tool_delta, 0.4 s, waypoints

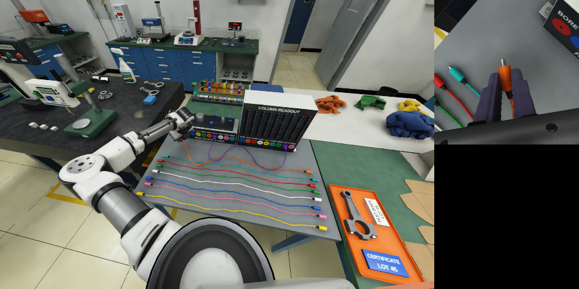R -205 574 561, -30 90 30, 71 1 70, 13. Base. Camera 671, 0 74 67, 100 0 0

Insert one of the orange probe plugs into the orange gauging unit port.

R445561471477499548487 B500500500
